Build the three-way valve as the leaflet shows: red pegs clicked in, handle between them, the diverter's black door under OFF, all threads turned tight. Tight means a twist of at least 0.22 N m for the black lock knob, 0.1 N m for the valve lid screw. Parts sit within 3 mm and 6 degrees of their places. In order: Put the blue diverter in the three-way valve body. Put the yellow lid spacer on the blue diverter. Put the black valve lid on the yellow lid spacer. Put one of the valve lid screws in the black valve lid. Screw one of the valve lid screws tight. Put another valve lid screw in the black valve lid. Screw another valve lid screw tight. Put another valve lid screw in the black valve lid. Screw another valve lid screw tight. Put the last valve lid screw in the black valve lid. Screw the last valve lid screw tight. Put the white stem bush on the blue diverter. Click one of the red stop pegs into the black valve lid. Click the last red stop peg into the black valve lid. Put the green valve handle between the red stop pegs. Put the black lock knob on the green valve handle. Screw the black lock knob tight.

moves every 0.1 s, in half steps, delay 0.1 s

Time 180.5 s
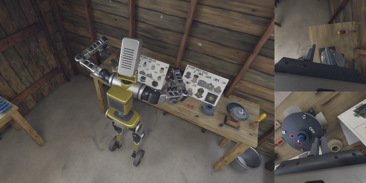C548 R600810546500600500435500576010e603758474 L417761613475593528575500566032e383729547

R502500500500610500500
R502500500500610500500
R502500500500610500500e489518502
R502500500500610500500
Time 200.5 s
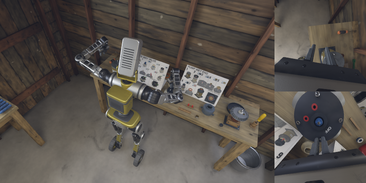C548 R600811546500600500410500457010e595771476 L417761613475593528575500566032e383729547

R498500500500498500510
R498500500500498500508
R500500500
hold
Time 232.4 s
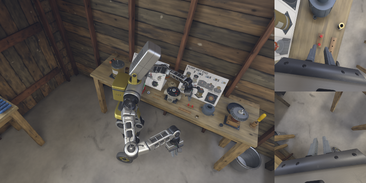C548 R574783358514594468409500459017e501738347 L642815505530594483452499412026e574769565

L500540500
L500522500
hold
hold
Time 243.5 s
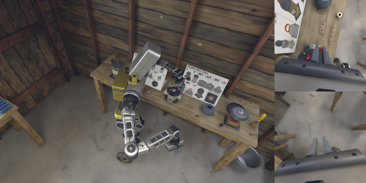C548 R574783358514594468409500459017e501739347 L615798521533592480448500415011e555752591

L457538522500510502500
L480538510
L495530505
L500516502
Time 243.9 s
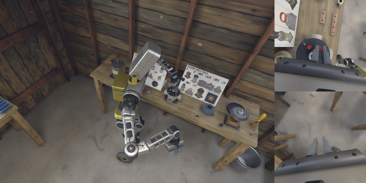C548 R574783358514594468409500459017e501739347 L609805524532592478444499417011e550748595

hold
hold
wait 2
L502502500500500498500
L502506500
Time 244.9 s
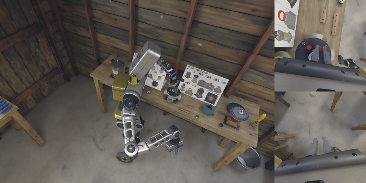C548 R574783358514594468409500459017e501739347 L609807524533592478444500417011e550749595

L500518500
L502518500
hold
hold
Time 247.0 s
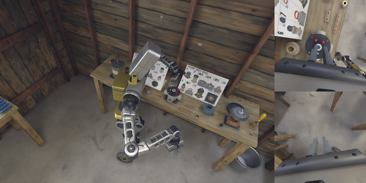C548 R574783358514594468409500459017e501739347 L604785535525596487454500411019e546737598

L456448591507484516500
L453460597507484518500
L456472593507486516500e422420502
L460482584506488513500e434442496
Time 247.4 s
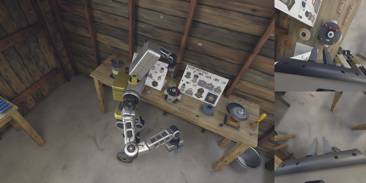C548 R574783358514594468409500459017e501739347 L595775555515599495464501407019e529717601

L467490567504490511500
L477496547502494509500
L489498526
L496500511502498502500
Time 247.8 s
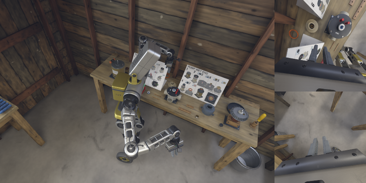C548 R574783358514594468409500459017e501739347 L590774566509600497469500405019e521710600

hold
hold
hold
B500500495
B500500482
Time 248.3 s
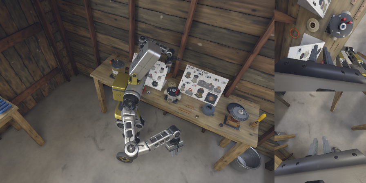C548 R574783358514594468409500459017e500739347 L590774566509600498469500405019e522710600

B500500464
R498500498 L502500498 B500500449
B500500442
R498500500 L500500498 B500500444
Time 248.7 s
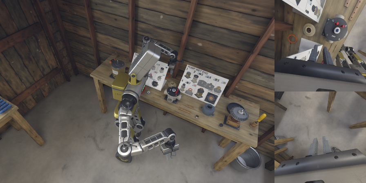C548 R559783349510594466405500470017e482739347 L600774554508600497458500409019e538710595

B500500455
B500500471
R502500500 L500500502 B499500489
R504500501 L499500504 B494500499
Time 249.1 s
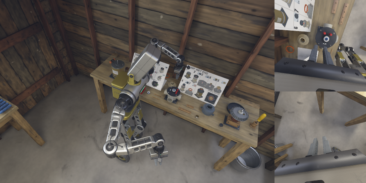C548 R543783342506594465402500482017e469738349 L608774541508600496448501415019e550710590

B487500501
B478500499
B469500499
B461500498
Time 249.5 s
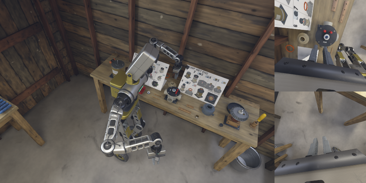C548 R538783345506594466402500482017e462739353 L602774544508600496448500415019e541710594

B455500498
B449500497
B443500497
B438500497
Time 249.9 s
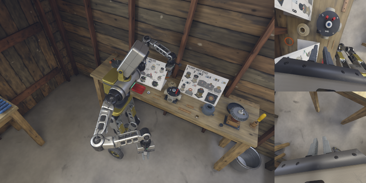C548 R519783355506594465402500482017e441739364 L584774553508600496447500415019e523710604

B435500497
B432501497
B431501496
B430500496
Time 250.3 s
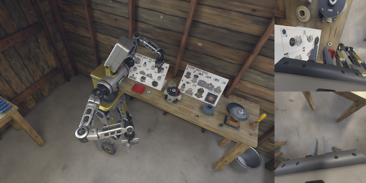C548 R492783368506594465401500483017e414739378 L559774566508600496446500416019e498710618

B431500497
B432500497
B435500497
B439500497
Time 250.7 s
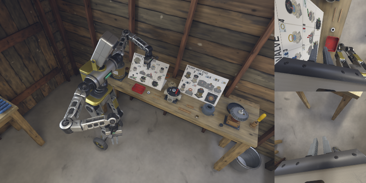C548 R464783382505594465401500484017e387739393 L533774579508600496445500416019e473710631

B443500497
B449500497
B455500498
B462500498
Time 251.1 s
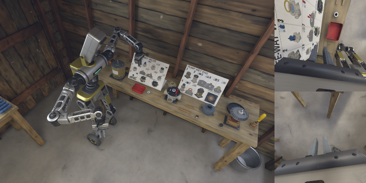C548 R441783393505594465401500485017e366739404 L512774590508600495445500417019e454710642

B470500499
B478500499
B487500499
B495500500
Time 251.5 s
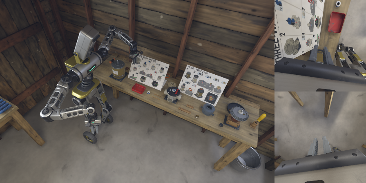C548 R430783399505594465401500485017e356739409 L502774596508600495444500417019e445710647

hold
hold
hold
hold
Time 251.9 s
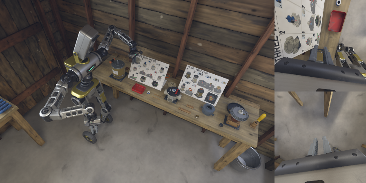C548 R430783399505594465401500485017e356739409 L502774596508600495444500417019e445710647

hold
hold
L498492520500500500503
L495484546500500500510
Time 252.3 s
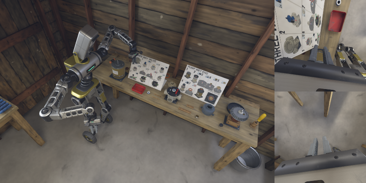C548 R430783399505594465401500485017e356739409 L502773597508600496444500417022e444709647

L493474572
L491468590500500500507
L491464600
L491462604500500500506
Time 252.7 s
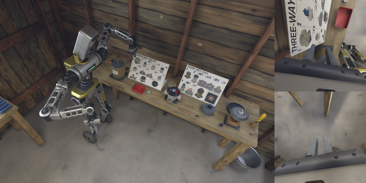C548 R430783399505594465401500485017e356739409 L500767616508600495444500417036e430704648

L493464604
L496468605500500502504
L509476605
L525484606e517514505
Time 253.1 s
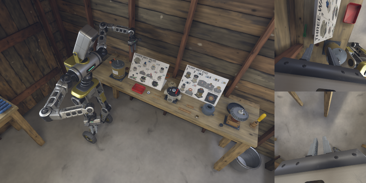C548 R430783399505594465401500485017e356739409 L500760639507600494444499417046e424703648

L540498603e539522507
L549512595e554524506
L546540578e554528504
L538566560
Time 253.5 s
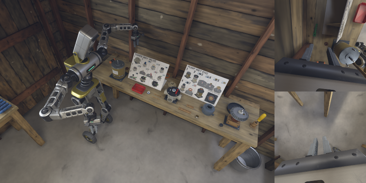C548 R430783399505594465401500485017e356739409 L509763659507600494444499417046e434709649

L522586533
L510596512
L504598501
L502598498
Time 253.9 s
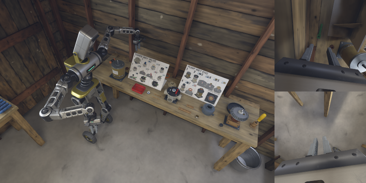C548 R430783399505594465401500485017e356739409 L512782664507600495444499417046e439714650

L500598498
L500598498
L500598500
L500596500
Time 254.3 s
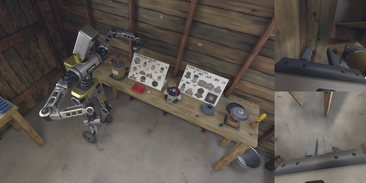C548 R430783399505594465401500485017e356739409 L512804663507600495444499417046e445719649

L500592500
L500584500
L498568500
L498550500
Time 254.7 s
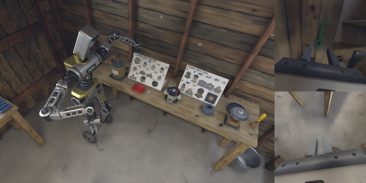C548 R430783400505594465401500485017e356739409 L512822663507600495444499417046e452726648

L500540500
L502532500
L500520500
hold
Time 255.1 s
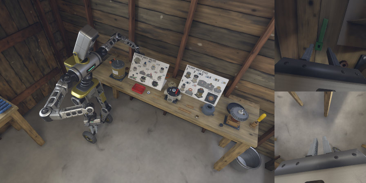C548 R430783399505594465401500485017e356739409 L512829664507600495444499417046e456729646

hold
hold
hold
L500516502
L499530504502502498500
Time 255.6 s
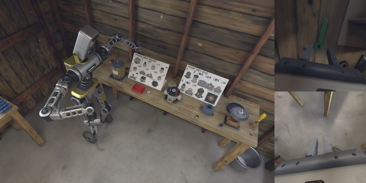C548 R430783399505594465401500485017e356739409 L512829664507600495444500417046e456729646

L500532502
L500522502
L500512500500502500500
hold
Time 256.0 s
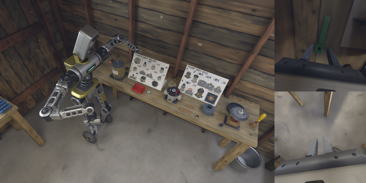C548 R430783399505594465401500485017e356739409 L512835664507600496443501418046e459732645

hold
L500500500500500500460
L500500500500500500460
L500500500500500500460
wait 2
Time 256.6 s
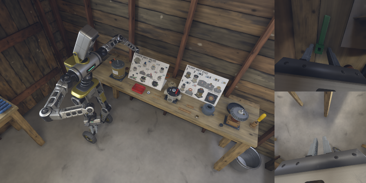C548 R430783399505594465401500485017e356739409 L512836664507600496443501418026e459732645

L500500500500500500474
hold
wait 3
L500480500
L498460498
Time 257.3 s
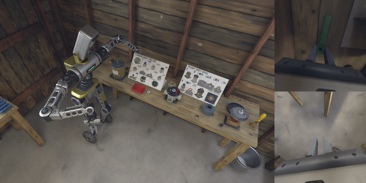C548 R430783400505594465401500485017e356739409 L512834664507600496443501418025e458731645

L498442498e460474517
L498430498
L498412498
L498396500
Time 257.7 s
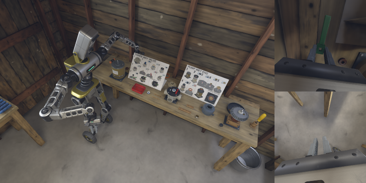C548 R430783400505594465401500485017e356739409 L511819663508600496443501418025e449725649

L498388500
L498386498
L500386498
L500386498
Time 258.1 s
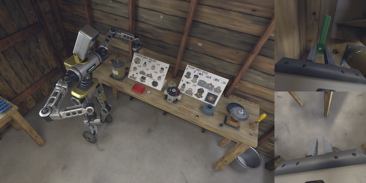C548 R430783399505594465401500485017e356739409 L511794663508600496443501418025e440716650

L498386498e478480500
L498386498
L499388494498498500500
L497394481
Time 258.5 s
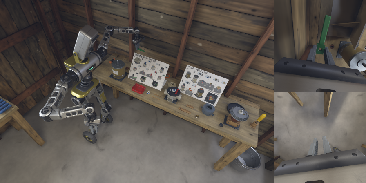C548 R430783400505594465401500485017e356739409 L511766662508600496444501417025e436711649

L494420446500496500500
L490452411500494502500
L488480392498492502500
L489498386498492500500
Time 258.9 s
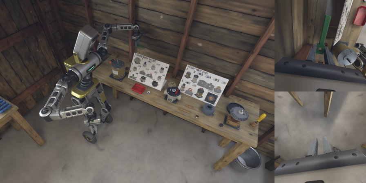C548 R430783399505594465401500485017e356739409 L509756646507600496447501415025e433705648

L495510385498492500500e504498499
L501518384498492502500
L513528388
L520538392498498500500
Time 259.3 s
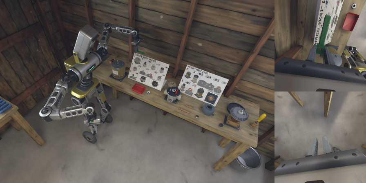C548 R430783399505594465401500485017e356739409 L509760621507600497451501413025e437705647

L527546397
L533552400
L535554403
L534552405
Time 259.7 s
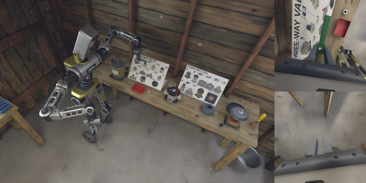C548 R430783400505594465401500485017e356739409 L515771599507600496452500412025e454715645

L531548410
L529544420
L524534439e557596458
L516522458
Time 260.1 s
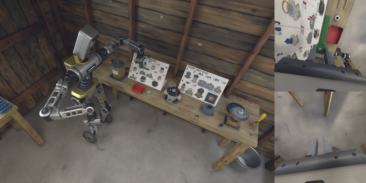C548 R430783400505594465401500485017e356739409 L522780582507600496452500412025e470739637

L506510479
hold
hold
hold
B501500500
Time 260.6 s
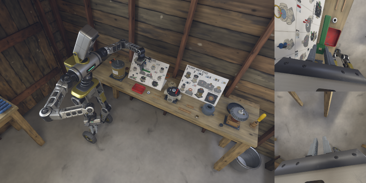C548 R430783399505594465401500485017e356739409 L522781580508600496452500412025e472742635

B506500500
B515500500
B525500500
B536500500
